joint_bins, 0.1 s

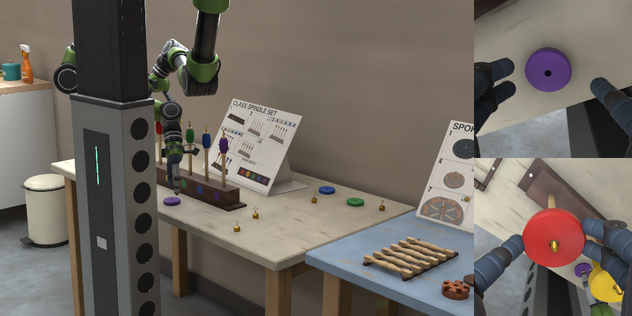R joints -61 23 81 36 -89 115, 293 286 246, 1 -2 -100, 64 -77 2, 49, tips 0 -33 145, 12 33 147, -12 33 146. L joints -49 -30 105 41 -70 91, 151 45 62, 1 1 -100, -57 -82 -2, 69, tips 0 44 145, 12 -42 146, -12 -42 147. Torso joints 773. Base. Camera -1258 -1571 740, 70 66 -26, 69 -73 0

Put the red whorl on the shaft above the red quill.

128 128 128 128 128 128 70 128 123 130 128 133 129 128 134 129 128 128 128 128 128 128 140 128 128 128 128 128 128 128 128 128 128 128 128 128
